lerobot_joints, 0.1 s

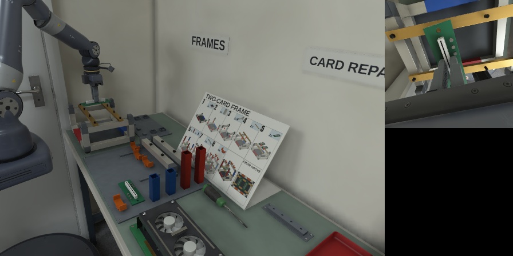R joints -18 27 95 0 58 25, 448 125 178, 0 -1 -100, -11 -99 0, 8. Torso joints 516. Base. Camera -63 -953 547, 68 61 -41, 68 -73 5
{"j1.pos": -18.0, "j2.pos": 26.5, "j3.pos": 95.2, "j4.pos": -0.4, "j5.pos": 58.1, "j6.pos": 24.6, "grip.pos": 7, "t1.pos": 515.9, "forward.pos": 0.0, "left.pos": 0.0, "turn_left.pos": 0.0}

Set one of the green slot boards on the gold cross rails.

{"j1.pos": -20.1, "j2.pos": 28.5, "j3.pos": 93.9, "j4.pos": -0.4, "j5.pos": 57.1, "j6.pos": 31.1, "grip.pos": 0, "t1.pos": 515.9, "forward.pos": 0.0, "left.pos": 0.0, "turn_left.pos": 0.0}
